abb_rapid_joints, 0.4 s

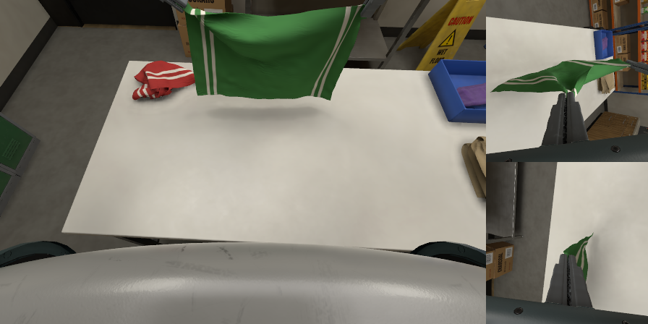R joints 89 48 -67 110 -104 101 -30, 654 -278 1161, 38 -2 -93, -93 5 -38, 2. L joints 87 44 -77 81 130 -71 30, 681 143 1158, -4 -79 -61, -3 -61 79, 2. Torso joints 756. Base. Head 0 63. Camera 120 0 1461, 45 0 -89, 0 -100 0
T_ROB_R: MoveAbsJ [88.6,47.8,-66.5,109.6,-103.7,101.1,-29.9], vmax, fine, tool0;
T_ROB_R: g_MoveTo 1.9;
T_ROB_L: MoveAbsJ [87.1,44.3,-77.2,81.1,130.2,-71.4,30.0], vmax, fine, tool0;
T_ROB_L: g_MoveTo 1.9;
Set_torso [756.3];
Set_base [0.0,0.0,0.0];
Set_head [0.1,62.9];

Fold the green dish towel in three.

T_ROB_R: MoveAbsJ [87.2,46.8,-67.3,105.1,-104.9,98.7,-35.2], vmax, fine, tool0;
T_ROB_R: g_MoveTo 0.3;
T_ROB_L: MoveAbsJ [86.4,41.9,-77.5,76.2,129.5,-72.8,27.5], vmax, fine, tool0;
T_ROB_L: g_MoveTo 0.0;
